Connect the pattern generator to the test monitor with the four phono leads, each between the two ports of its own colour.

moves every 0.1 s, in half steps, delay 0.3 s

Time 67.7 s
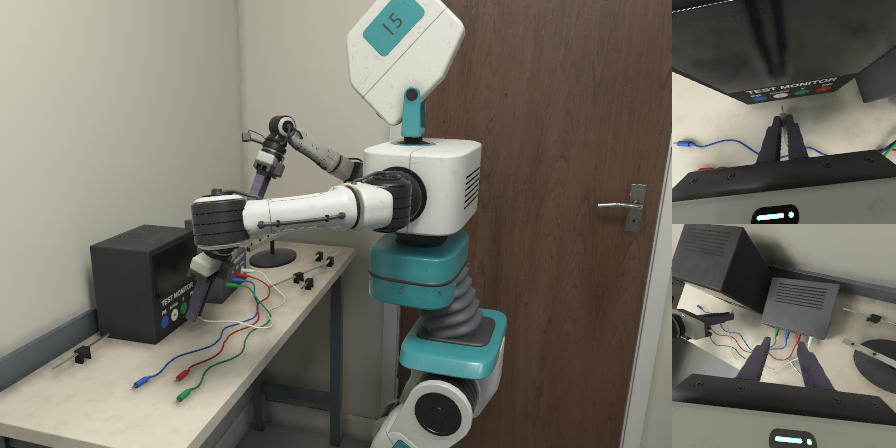C515 R440587604466589470503533595050e518567653 L418630533462592510526500597011e456552453

L484500507
L488500504
L486500503501500503500
L486500503e498496506
L485498505501500503500e496494509
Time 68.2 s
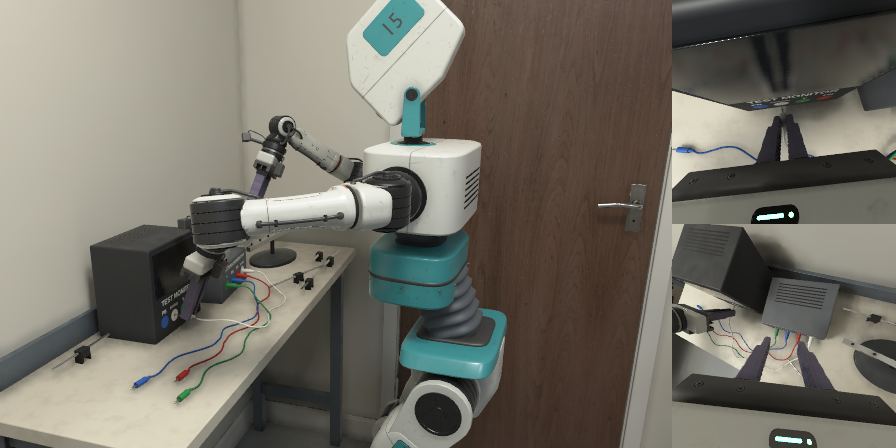C515 R440587604466589470503532595050e518567653 L414630534463592510525500597011e455552455

L481496505500500504500
L478494506
L478492506502502505500
L473490508503502508500
L468490509
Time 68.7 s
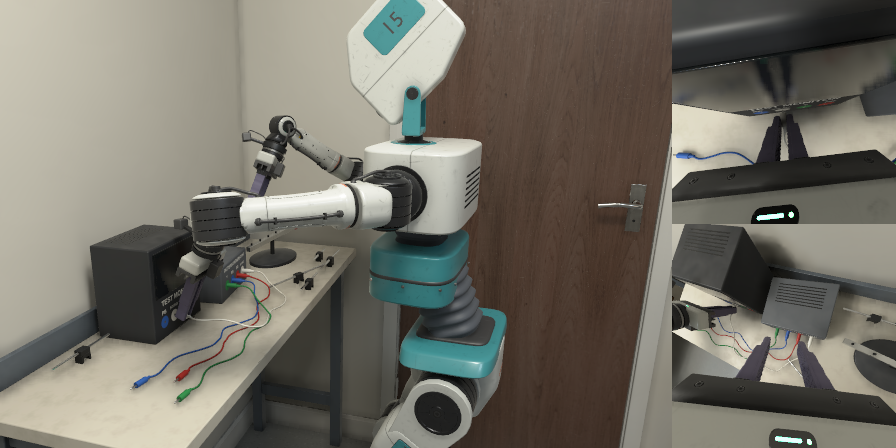C515 R440587604466589470503532595050e518567653 L411630535462592510525500597011e454551457

L466490510504500510500
L470490510
L471488508
hold
hold
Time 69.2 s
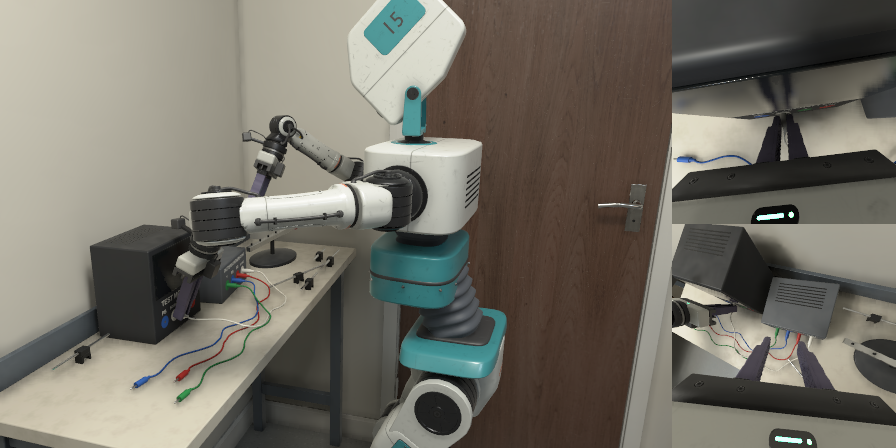C515 R440586604466589470503532595050e518567653 L410630535462592510526500596011e454551457

L481492505501498507500
L490496504500498504500
L496498500501498503500
L502500501502498501500
L503500499501500498500
hold
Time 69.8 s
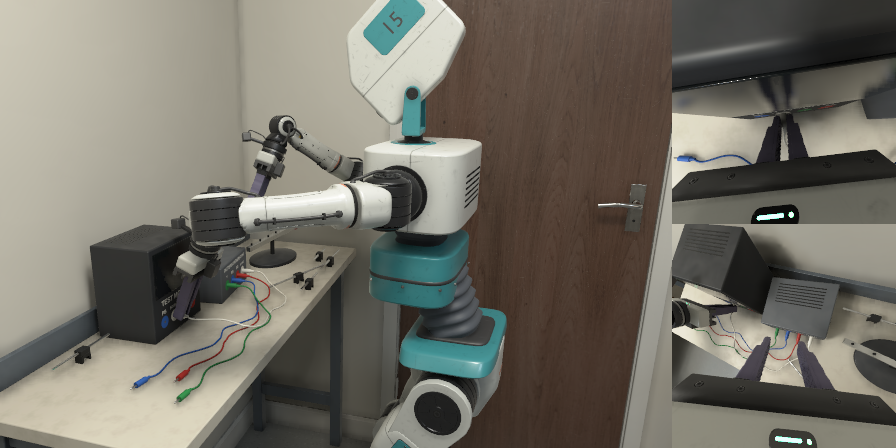C515 R440587604466589470503532595050e518567653 L410630535462592510526500597011e454552457

L504500500
hold
hold
L504500500500500500513
hold
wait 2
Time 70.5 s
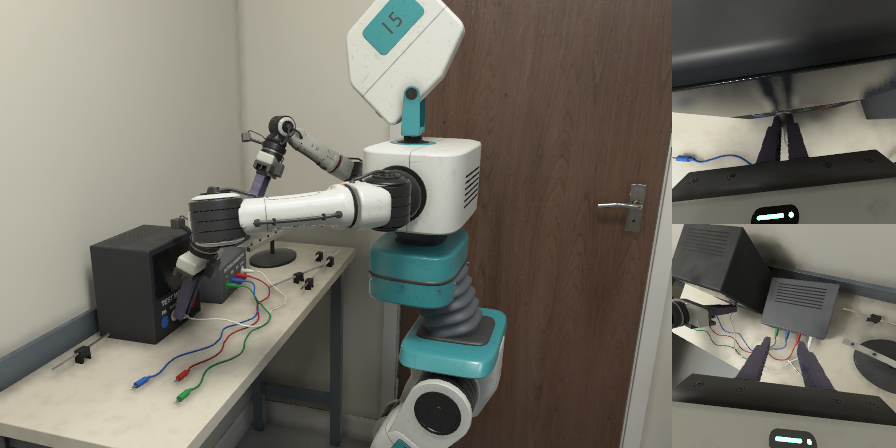C515 R440587604466589470503533595050e518567653 L410630535463592510525500597011e454552457

hold
hold
L503490497
L512470492
L521458470500490500500
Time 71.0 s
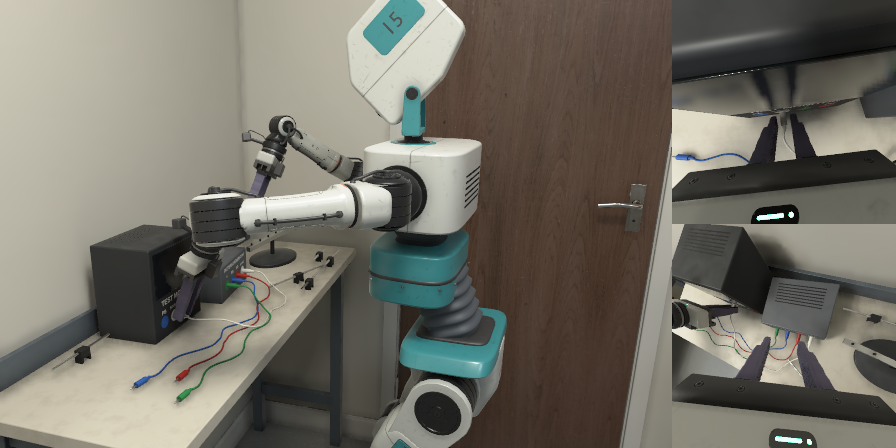C515 R440587604466589470503533595050e518567653 L411630535463592510525500597024e454552457

L526458435500474500500
R500500500 L525468413500460500500e530486447
L519480411500448500500e527488459
L514488413498442499500e520490471
L514490413498440499500
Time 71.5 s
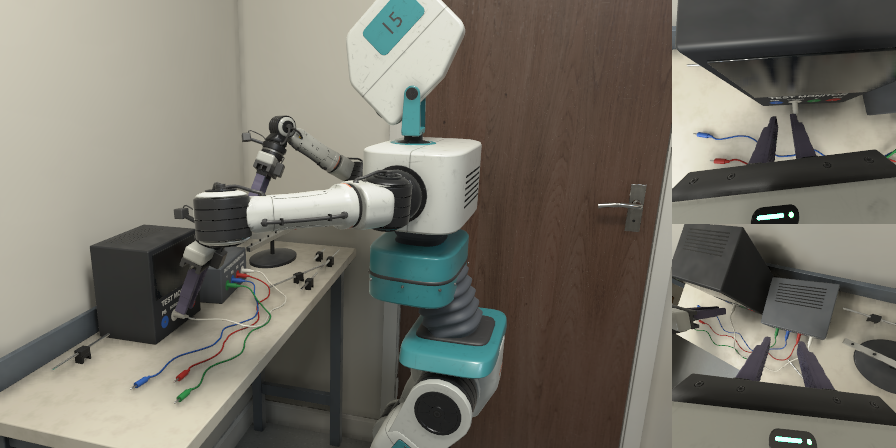C515 R440587604466589470503533594050e518567653 L416622525461592505512499599024e457549450

L514488413499440502500
L516490412497440501500
L516490414498440499500
L515490415498440499500
L514490413497440501500
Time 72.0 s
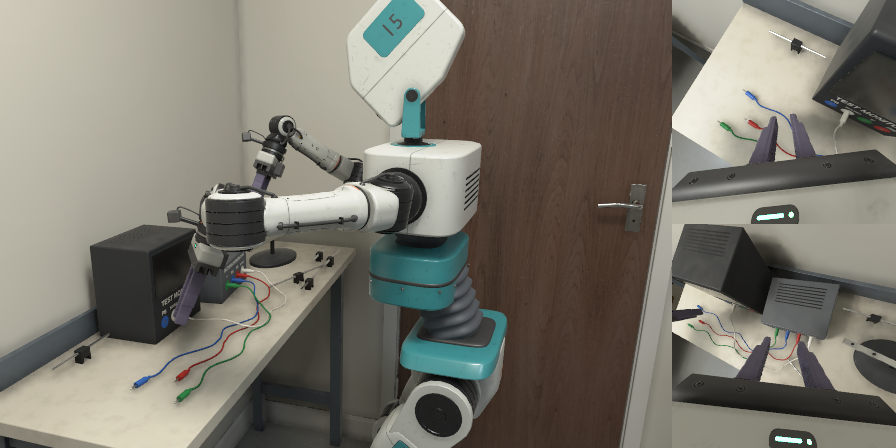C515 R440587604466589470503533595050e518567653 L420618503463592487464499593024e464548440

L514490413497442501500
L516496414498444499500e529498471
L516506412498450499500
L514516422497464501500
L509524441499482502500
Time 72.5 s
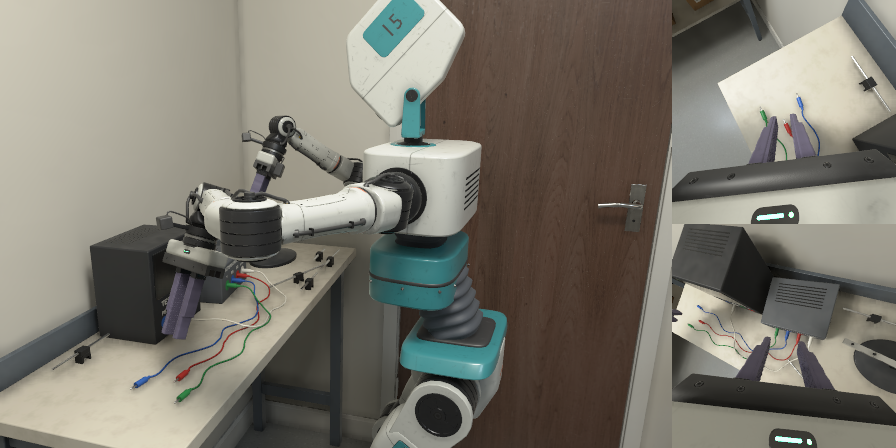C515 R440587604466589470503533594050e518567653 L424615477478592467417500555024e471549433

L506522464
L503514482
L500506494
hold
hold
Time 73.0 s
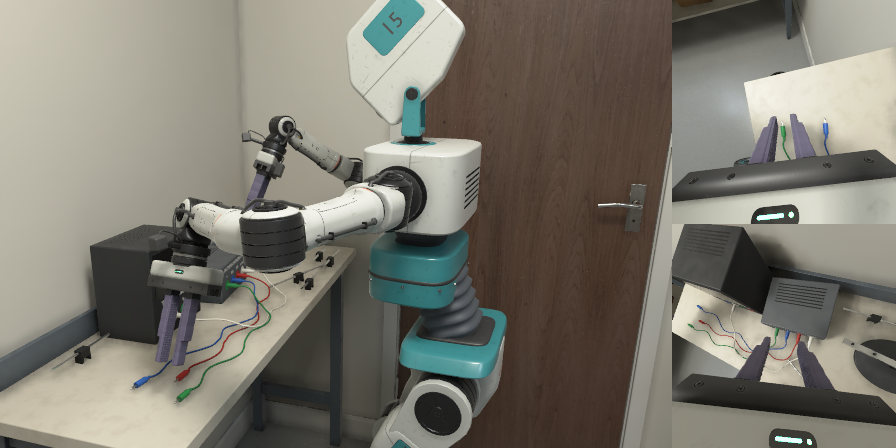C515 R440587604466589470503533595050e518567653 L428620461485591462406499535024e480550426

L507516509
L516534519501500498500
L519556523
L517572522
L511564515
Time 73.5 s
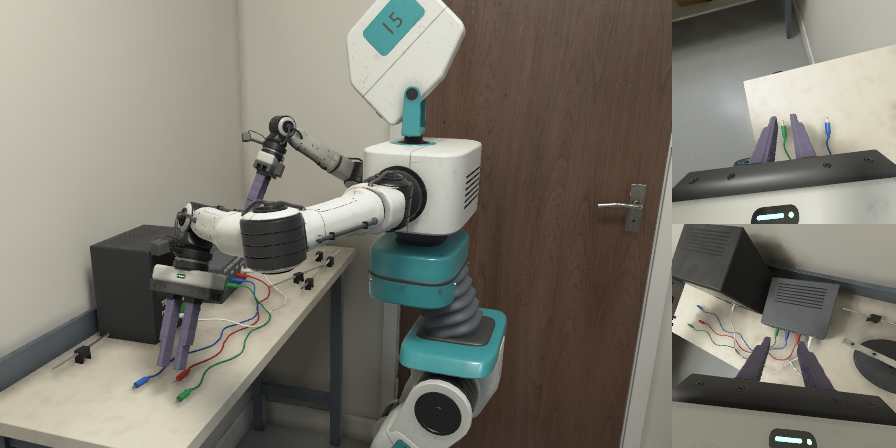C515 R440587604466589470503532595050e518567653 L429623462485591462406500535024e480551425

L504546506
L501526503
L500514500
L500506500
hold
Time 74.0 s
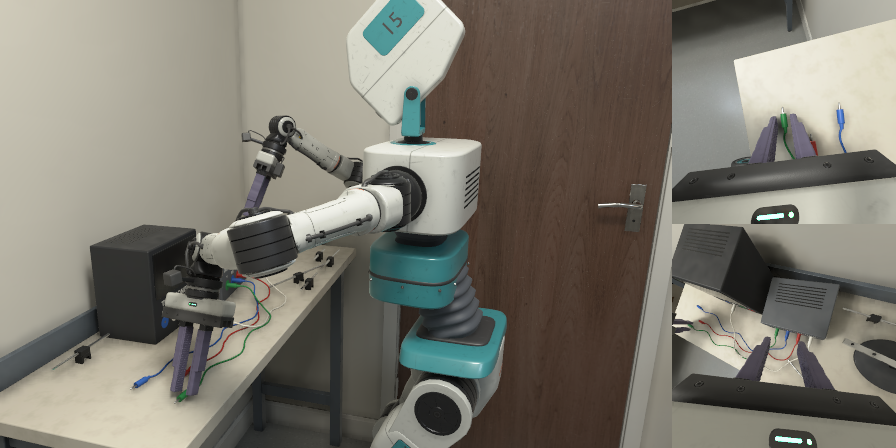C515 R440587604466589470503532595050e518567653 L432637466486591462406500535024e476553429

hold
L500502500501500498476
hold
hold
hold
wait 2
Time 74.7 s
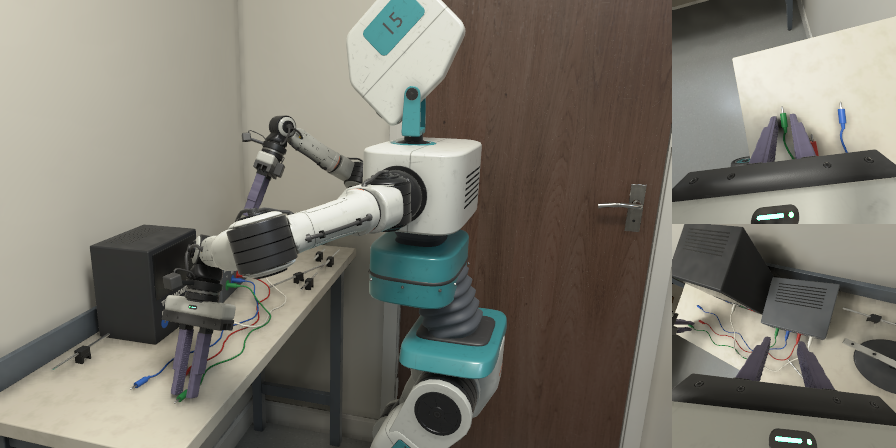C515 R440587604466589470503533595050e518567653 L432638466486592462406500535023e476554429

L503490499
L502466501500502500500
L500430511500510500500
L500398528500522500500e504478495
L500386548498536499500e496474505
L500390565498550499500e486476514
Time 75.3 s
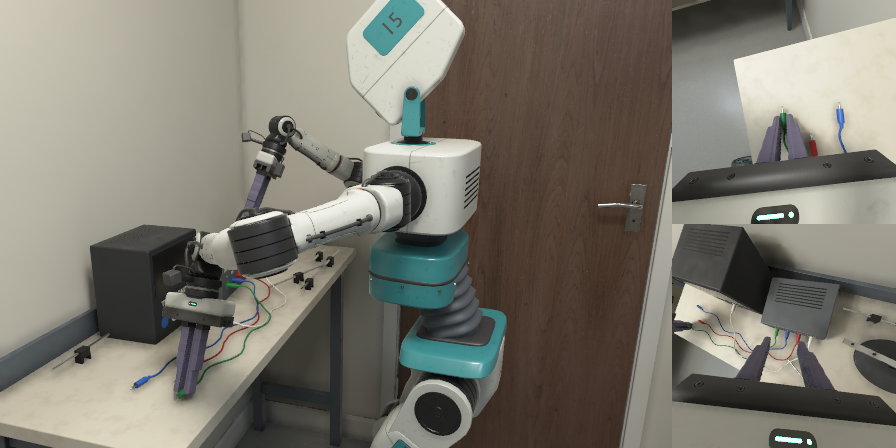C515 R440587604466589470503532595050e518567653 L432635466486592463407500536011e476553428

L500408586498556499500e471476525
L500430606500558500500e457470543
L499456620500558500500e446474554
L500480627500558500500e443478565
L499496631500558500500
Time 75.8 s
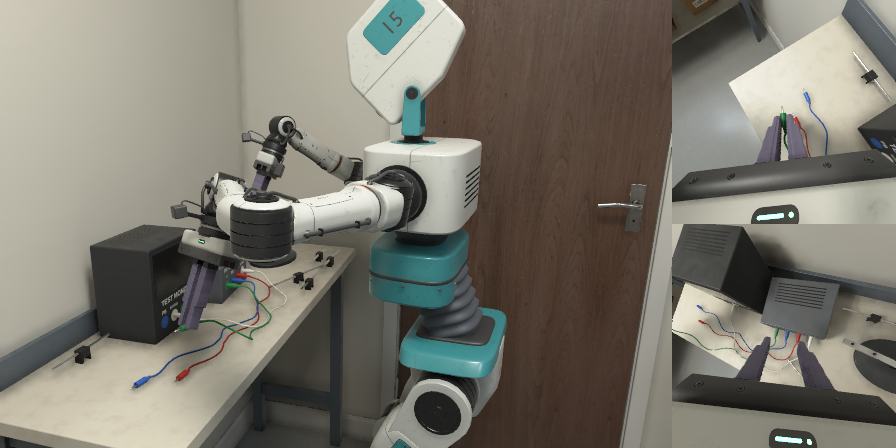C515 R440587604466589470503532595050e518567653 L432608481473591470426500567011e474547430

L498500633502558501500
L495510630503558499500
L492534622503558499500
L487566602502556501500e475520546
L480596572502552501500e487532521
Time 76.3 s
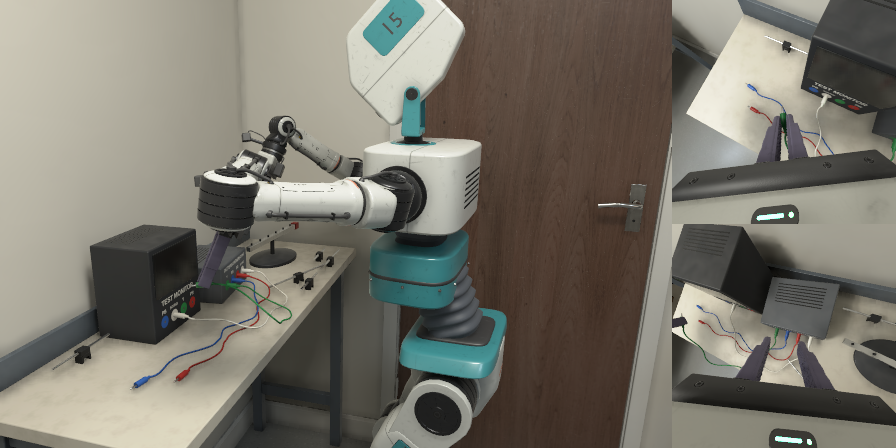C515 R440587604466589470503532595050e518567653 L431601516461591488472501596011e459541448

L476606544502542501500
L475598524502524501500
L476572516502510501500
L475538509
L479514504
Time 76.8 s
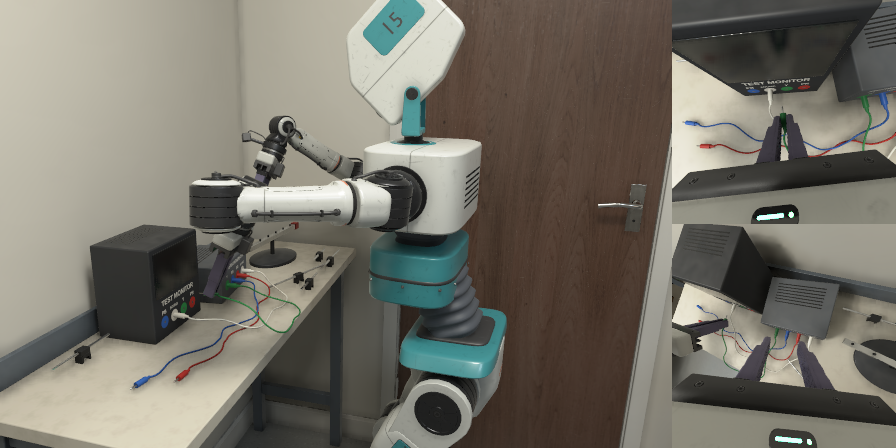C515 R440587604466589470503532595050e518567653 L427620540460591508521501598011e453548460

L484502502
hold
hold
L500500500
hold
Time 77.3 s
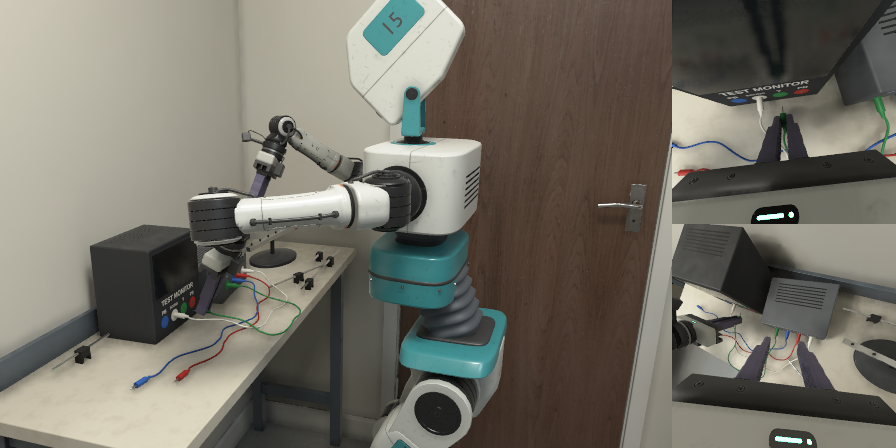C515 R440587604466589470503532595050e518567653 L421630542461591510525500597011e452553462

hold
L491500501501502498500
L483500504
L481500505
L485500505
L487498506
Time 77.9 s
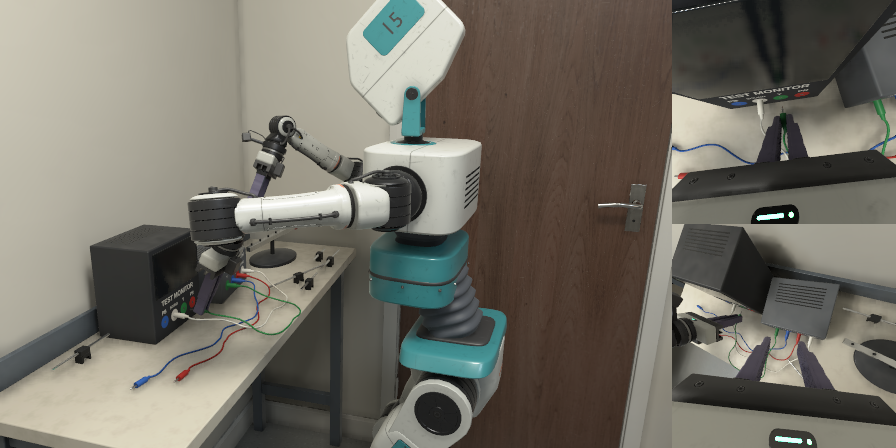C515 R440587604466589470503533595050e518567653 L419630543461592511526500597011e452553462

L487498506
L486498503
L485498505501500503500
L481496505502500505500
L478494506501502507500
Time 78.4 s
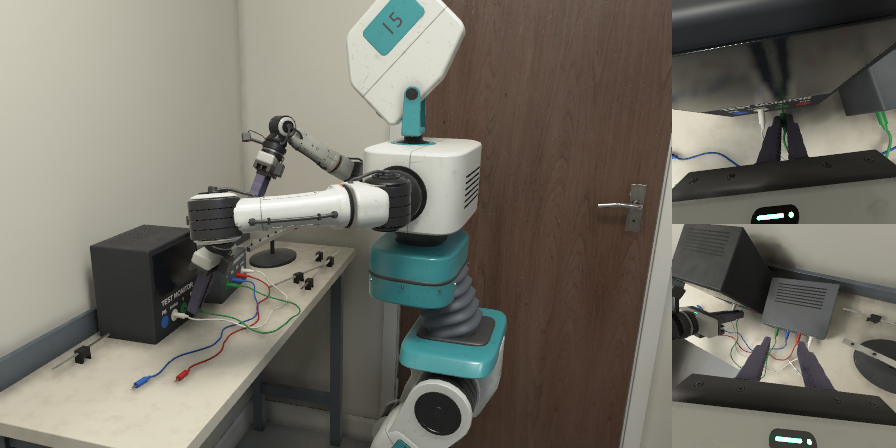C515 R440587604466589470503532595050e518567653 L415630544462592511526500597011e451553464

L478494506e498492504
L474492507503500508500
L468492509
L466490510
L468492509503500510500
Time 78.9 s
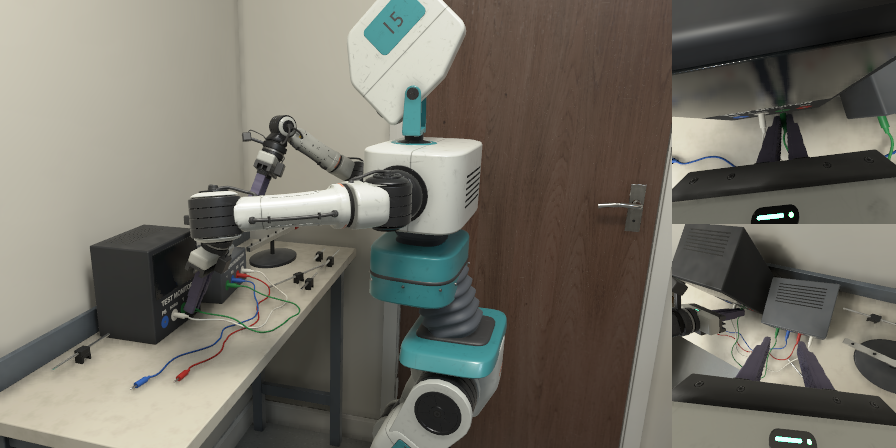C515 R440586604466589470503532595050e518567653 L414630544461592511527500596011e451552465

hold
L471490508
hold
hold
L481494505504500506500
L490498503503500503500
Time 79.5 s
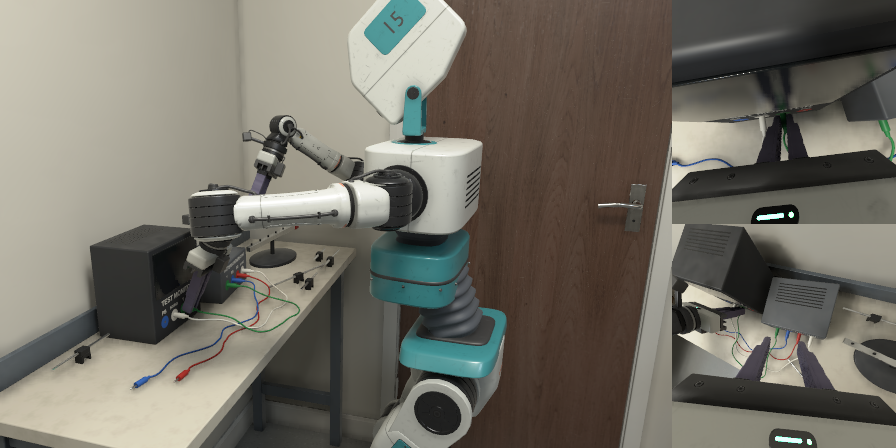C515 R440586604466589470503532595050e519567653 L412630545461591510527500596010e451552465

L497500501502500501500
L502502501500500500500
L503502499
L504504500501500498500
hold
L504504500499500497500
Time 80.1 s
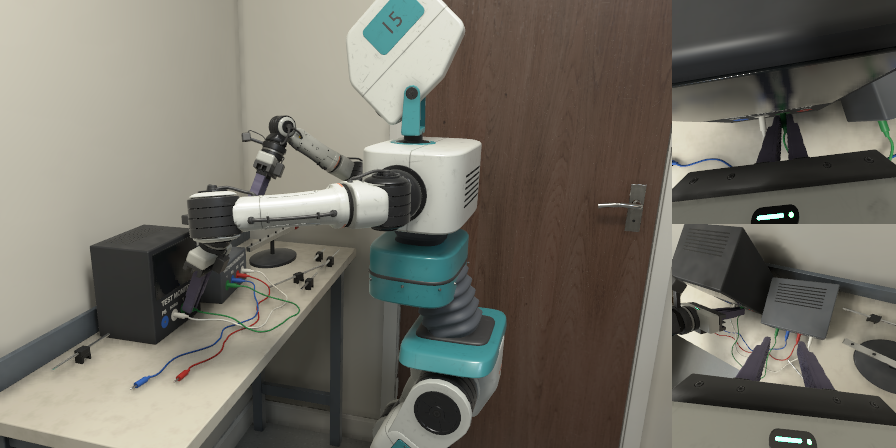C515 R440587604466589470503532595050e518567654 L412630545461591511526500596011e451552465

hold
hold
L504504500499500497514
hold
hold
L503502499
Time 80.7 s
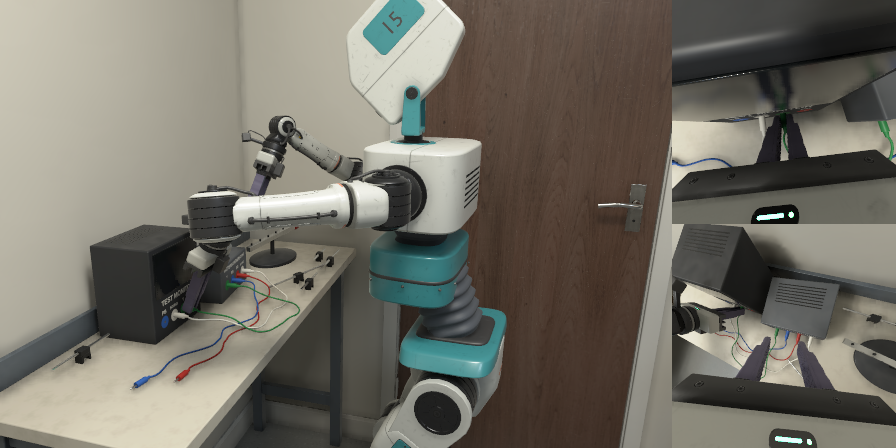C515 R440587604466589470503533595050e518567653 L412630545461591511526500597011e451553465

hold
hold
L503488497
L514468493
L520456471500488500500
L520458439500470500500
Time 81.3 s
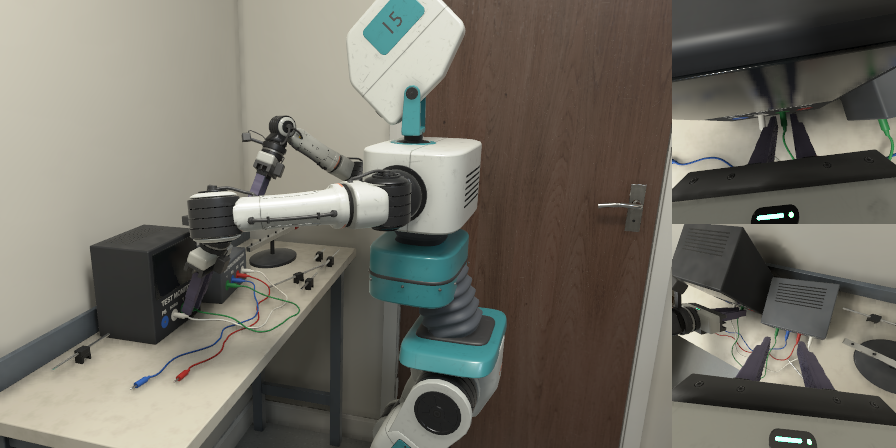C515 R440587604466589470503533595050e518567653 L413630544462592510526500597025e451553465

L518468423500454500500e516480461
L514480424500444500500
L510488428500440500500
L509492430498440499500
L507490429498440499500
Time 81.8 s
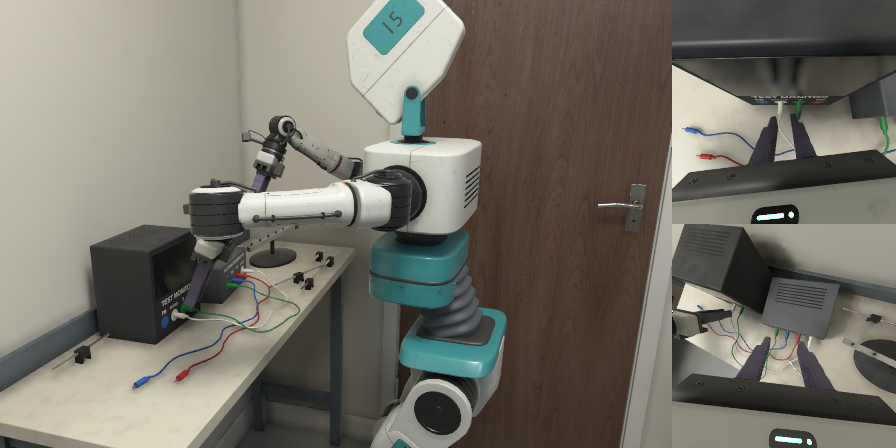C515 R440587604466589470503533595050e518567653 L418621533460592503506499600025e454548457

L508490428498438499500
L510490428498438499500e507492488
L509490430497440501500
L509488430499440502500
L509490430500440500500
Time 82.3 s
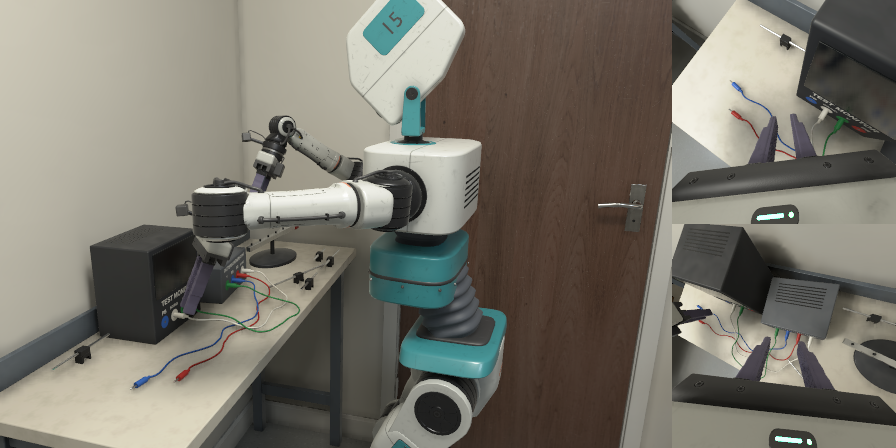C515 R440587604466589470503533595050e518567653 L420618514465592481451500587025e456548453

L508496426498442499500
L509506424498444499500
L509516430500456500500
L507522445500478500500
L504522463
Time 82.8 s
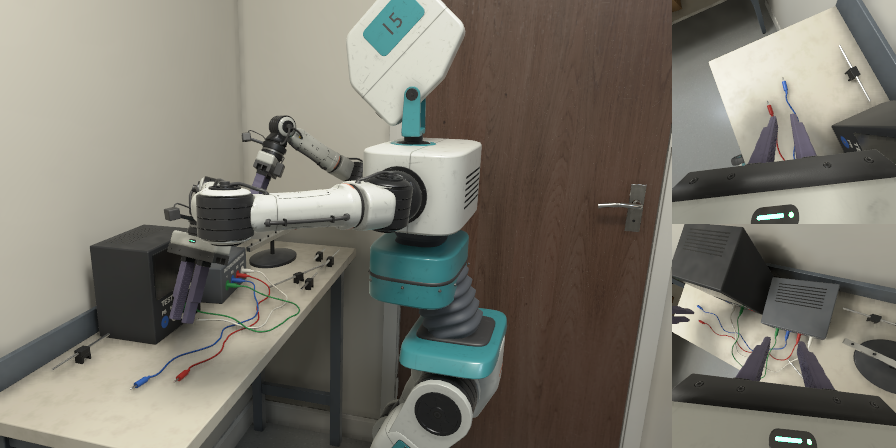C515 R440587604466589470503533595050e518567653 L423615494481591464412500547025e459548447

L502514479
L501506492499500502500
hold
hold
hold
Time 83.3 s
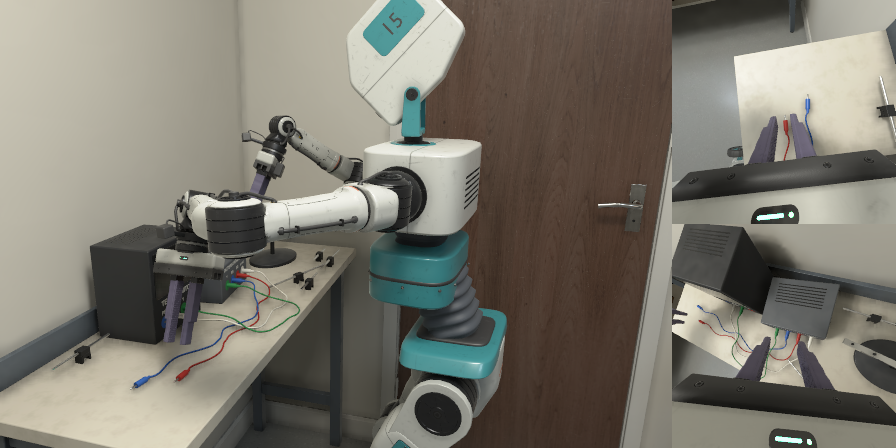C515 R440587604466589470503533595050e518567653 L425620481489592461404500528025e465550440

hold
L500518504
L501540509499504497500e490504509
L504562512499508497500e490512513
L503570514500508500500e491518511
L503562510e494520509
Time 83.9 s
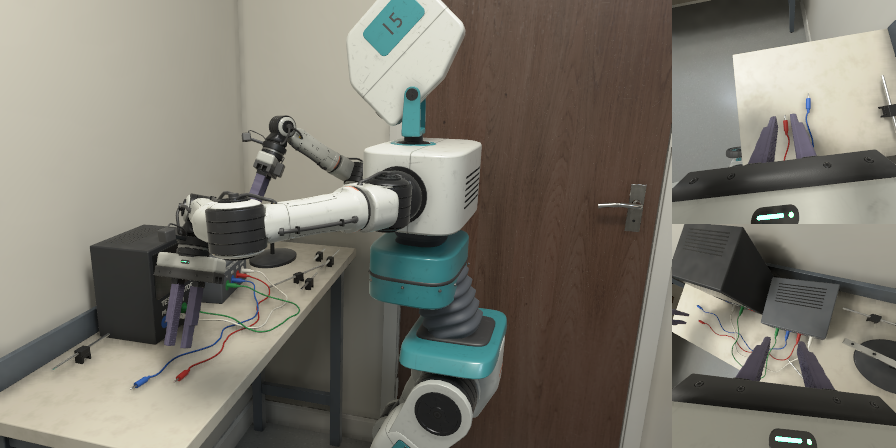C515 R440587604466589470503532595050e518567653 L425622481488591461404499528025e465551440

L502542505500502500500e495512507
L501526503
L500512500
L500504500
hold
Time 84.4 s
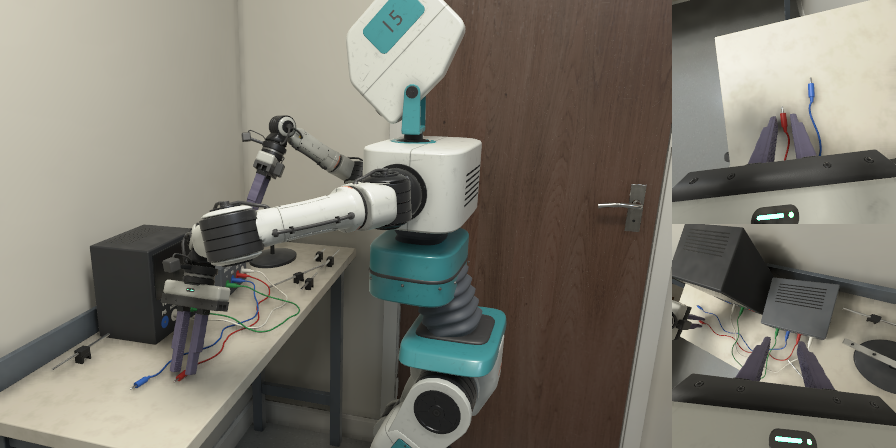C515 R440587604466589470503532595050e519567654 L426637484488591461405501532025e462555443

hold
L500504500500500500476
hold
hold
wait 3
L501500498501500498500
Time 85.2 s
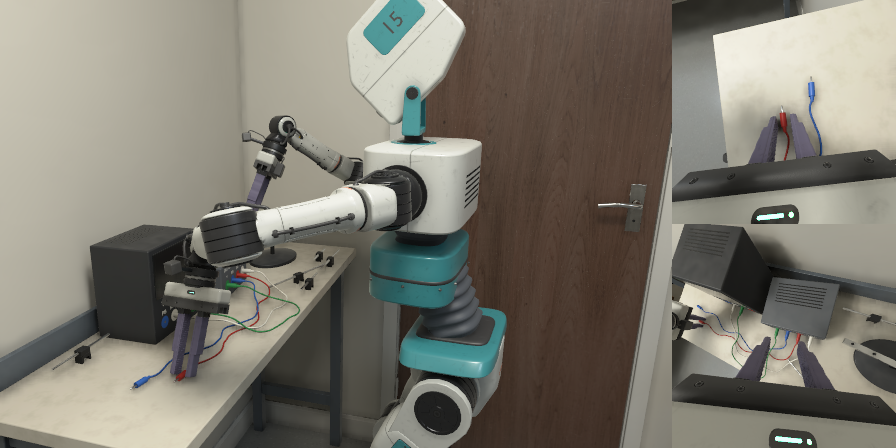C515 R440587604466589470503533595050e518567653 L426638484487591461405500532024e462555444

L501480498501502498500
L501452503500504500500
L503418519500516500500
L504396532500530500500
Re500502500 L506392550500544500500e496462505
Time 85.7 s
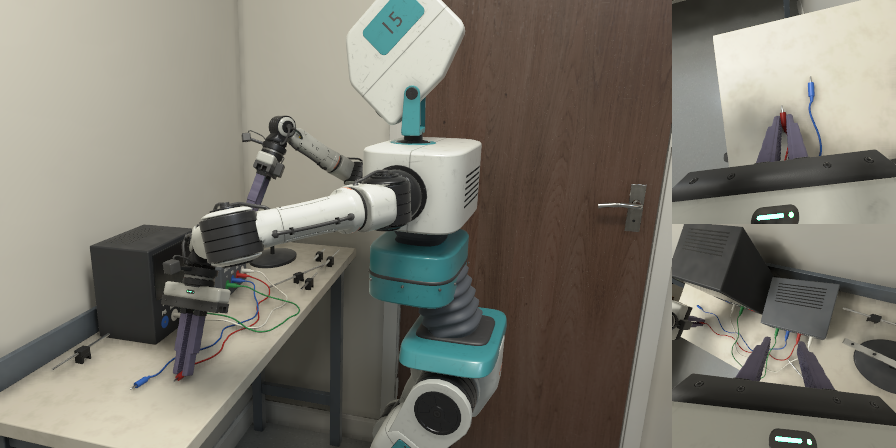C515 R440587604466589470503533595050e518567653 L426638484487591461405501533011e462555443

L509400564498554499500e490462515
L511416584498560499500e479464535
L513438602498560499500
L514464614500560500500
L514484620502560501500
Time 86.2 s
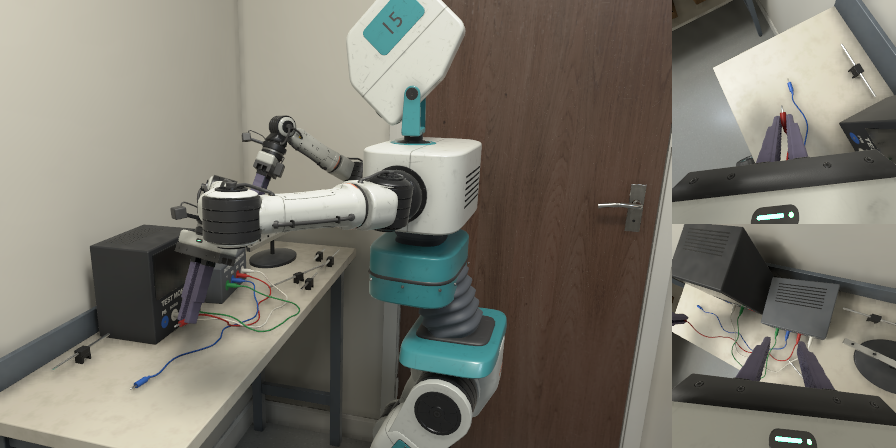C515 R440587604466589470503533595050e518567653 L427611494475591468421500562011e462546443

L515496623500560500500
L513506622501560498500e474490569
L505532614503558499500
L498560601502558501500
L490588572502556501500
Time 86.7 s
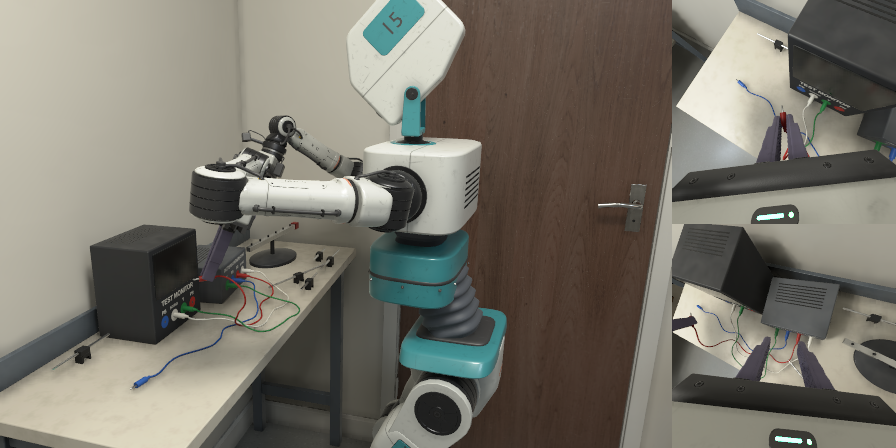C515 R440587604466589470503532595050e518567653 L431602525461591486468501595011e453541460

L484604545503548499500
L479596526504530500500e500542496
L476578516502514501500
L476546512
L478518506
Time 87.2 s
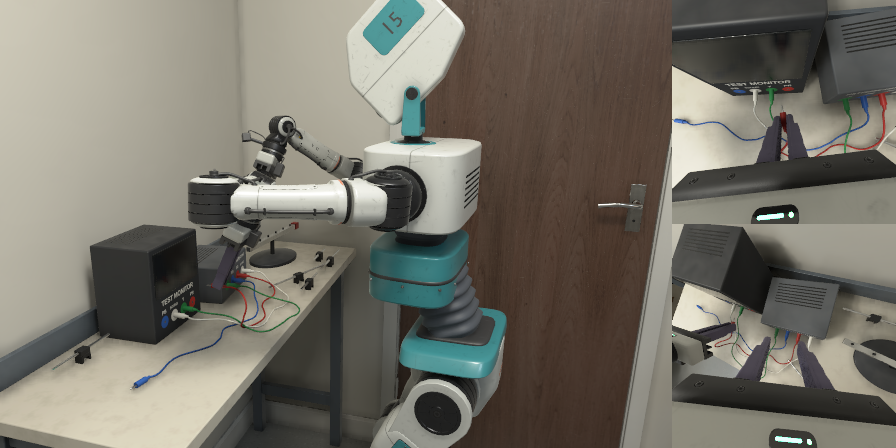C515 R440587604466589470503532595050e518567653 L430616548460591505515501599011e449549470

L484504502502500501500
L491500501
L496500500
hold
hold
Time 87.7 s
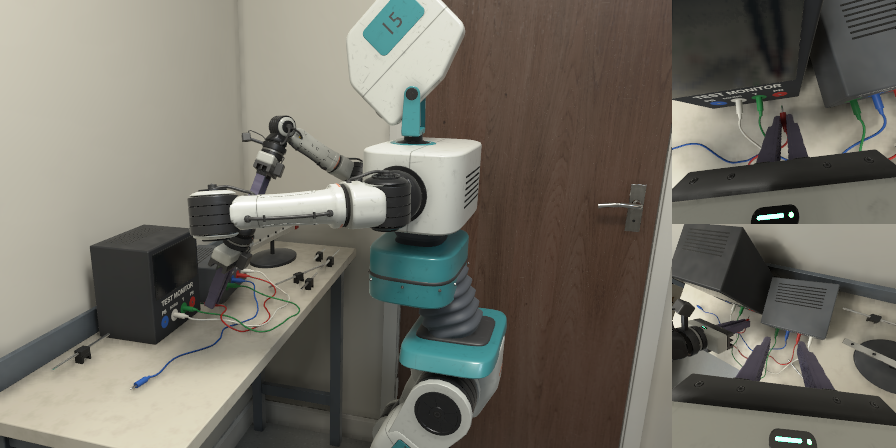C515 R440587604466589470503532595050e518567653 L424630552460591510526500597011e449553472

hold
L491498501
L484498502
L483498506
L485500505
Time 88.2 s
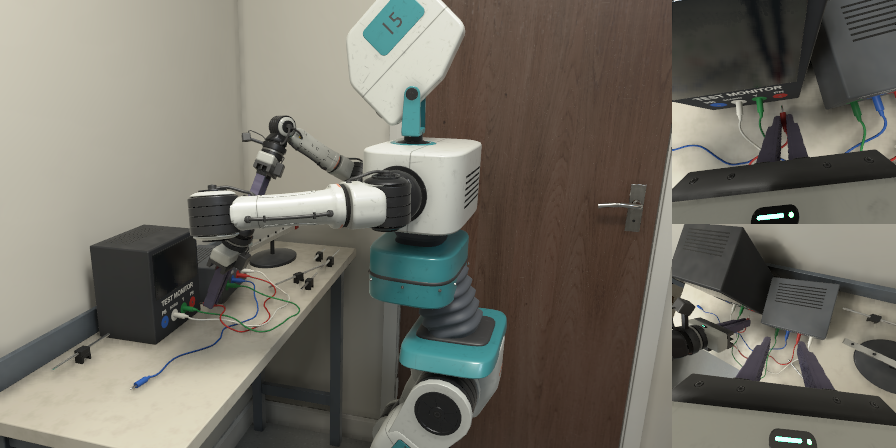C515 R440587604466589470503533595050e518567653 L423630552460591511526500597011e449554471

L486500503
L486500503
L485498505499500502500
L483498504
L481496505500500504500
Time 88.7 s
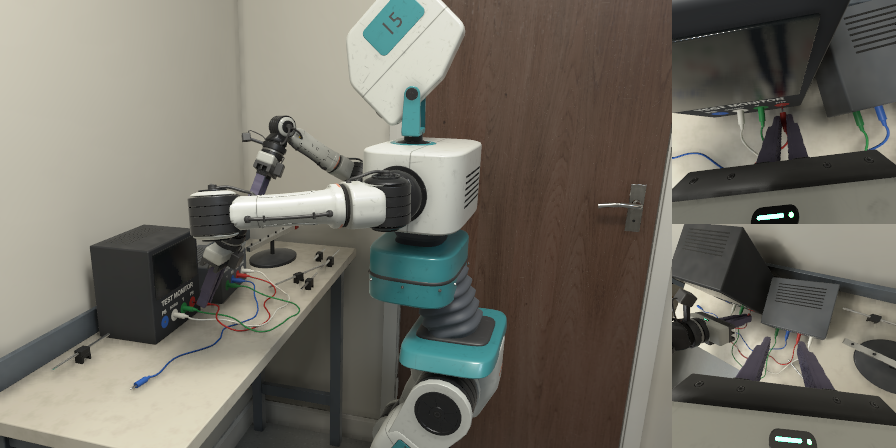C515 R440587604466589470503532595050e518567653 L419630553460591511526500597011e449554472

L478494506502500505500
L476494505503500508500
L474492507
L469490507503500508500
L464490509
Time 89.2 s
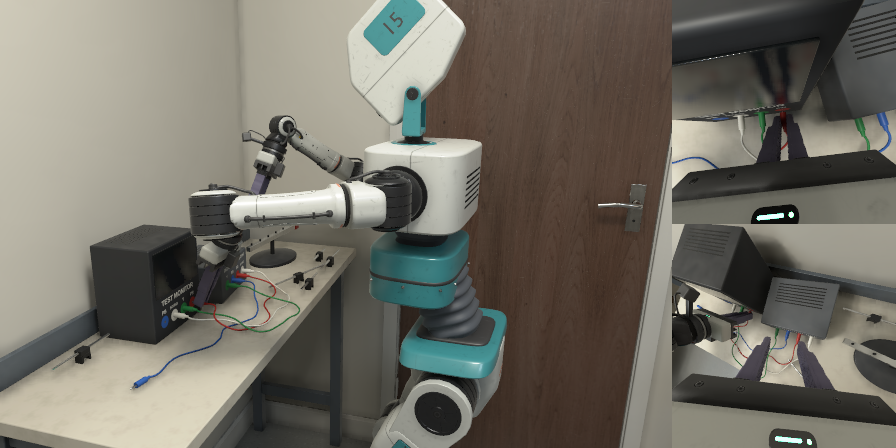C515 R440587604466589470503532595050e518567653 L417630554460591510526501597011e448554474

L468492509504500510500
L471490508
hold
hold
L481494505502498505500
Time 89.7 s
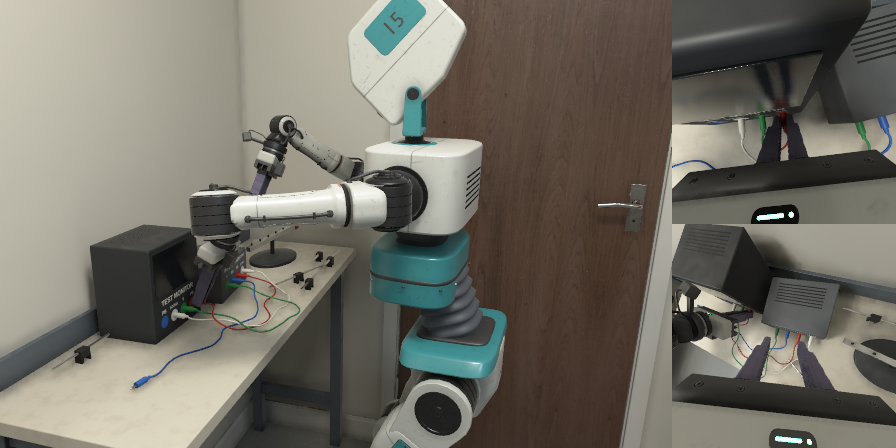C515 R440586604466589470503532595050e518567653 L415630554460591511526501596011e448554474

L488496502501498503500e499490502
L496498500502500501500e500492500
L502500501500500500500
L503502499
L504502500
L504502500501500498500
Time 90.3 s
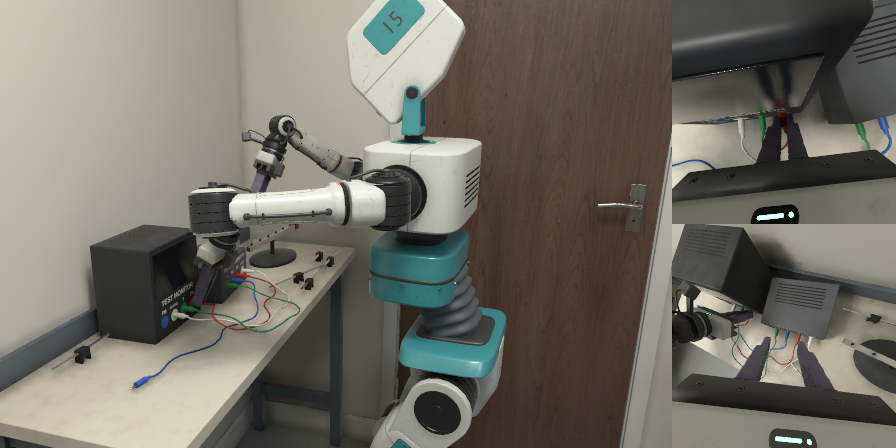C515 R440587604466589470503533595050e518567653 L415630554460591510526500597011e448553474

hold
hold
L504502500501500498514
hold
hold
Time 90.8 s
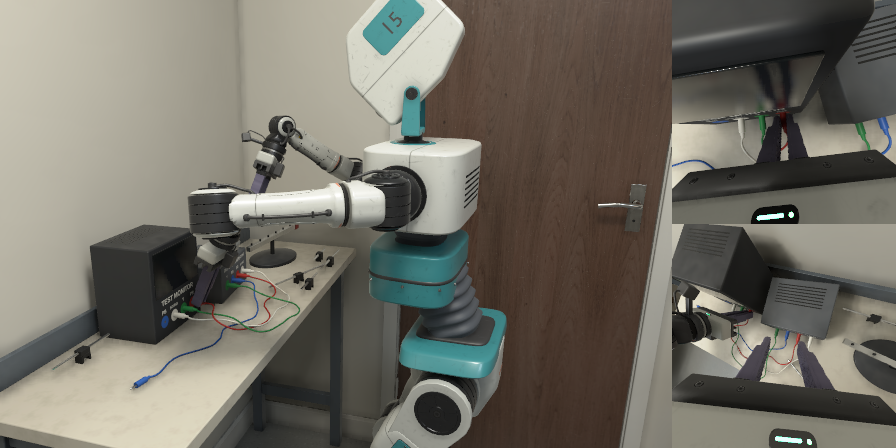C515 R440587604466589470503533595050e518567653 L415630554460591511526500597011e448553474

hold
L503490497
L512472492
L512460470500492500500
L504464432500478500500
L496476410498464499500
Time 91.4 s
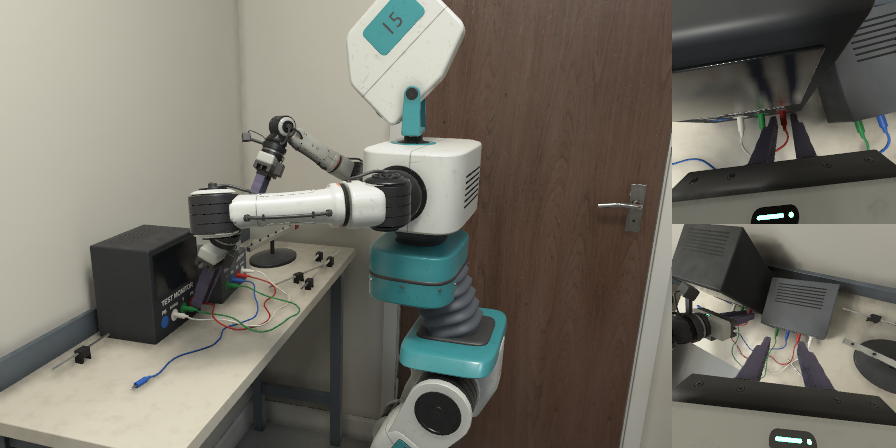C515 R440587604466589470503533595050e518567653 L416630554461591511526500597025e448553473

L489490405498450499500e514492456
L486496408499444502500e512496464
L487500410499442502500e513498468
L487500410500442500500e512502470
L485498410498442499500e514500471
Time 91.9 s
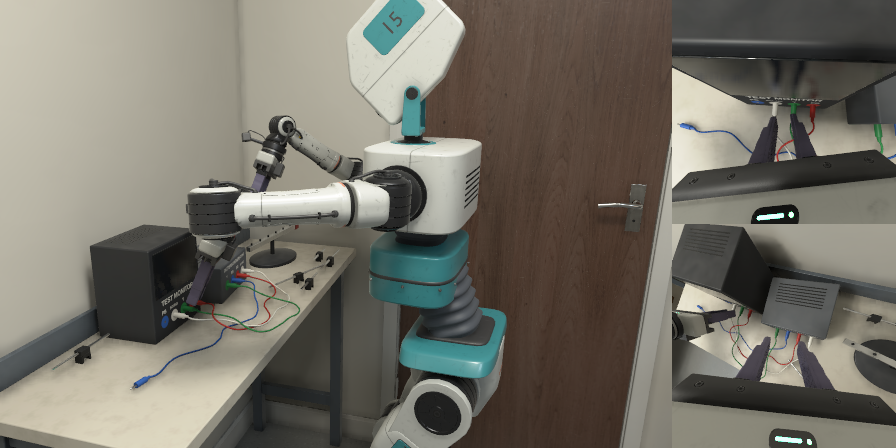C515 R440587604466589470503533594050e518567653 L417622536459591500500500600025e452550462

L486498408498442499500e512498475
L486498408497442501500
L485498410497442501500
L487502410500444500500
L488510411500448500500
